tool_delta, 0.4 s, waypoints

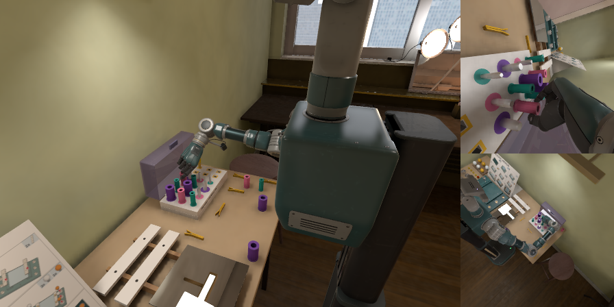R -202 590 863, -58 81 0, -3 -2 -100, 16, tips 15 24 124, 15 65 126, 7 45 63, -10 43 56, -22 41 51. Base. Camera 687, 0 49 87, 100 1 0

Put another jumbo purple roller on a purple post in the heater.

R500500500500500500508t500497500i500507499m500500505r500499504l501498504 B500500500
